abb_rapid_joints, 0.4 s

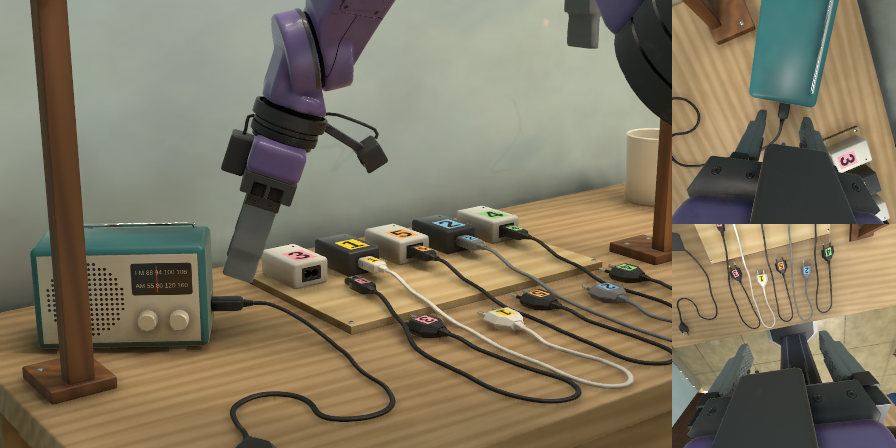R joints 133 20 78 107 99 101 -131, 359 9 292, 0 0 -100, 0 -100 0, 94. L joints 133 -14 -8 93 5 -37 78, 578 279 77, 18 28 -94, 85 -53 0, 48. Torso joints 694. Camera -326 769 393, 80 -53 -27, -55 -83 -1
T_ROB_R: MoveAbsJ [133.1,19.8,78.3,106.7,98.8,100.7,-130.7], vmax, fine, tool0;
T_ROB_R: g_MoveTo 94.0;
T_ROB_L: MoveAbsJ [133.0,-13.9,-7.6,92.7,4.7,-36.8,77.6], vmax, fine, tool0;
T_ROB_L: g_MoveTo 47.7;
Set_torso [694.2];

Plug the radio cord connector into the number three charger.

T_ROB_L: MoveAbsJ [127.3,-13.7,-9.2,89.7,3.8,-34.0,77.3], vmax, fine, tool0;
T_ROB_L: g_MoveTo 35.3;
